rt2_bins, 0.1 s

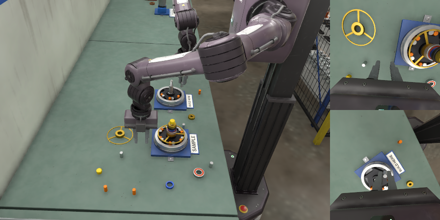R 305 -48 99, 0 0 -100, -88 47 0, 12. L 456 311 66, 0 0 -100, -100 -6 0, 27. Base. Camera 377 1003 762, 0 -78 -62, -100 -4 5

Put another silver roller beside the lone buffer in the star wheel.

0 130 136 123 128 128 128 236 129 147 127 127 128 135 192 128 128 128
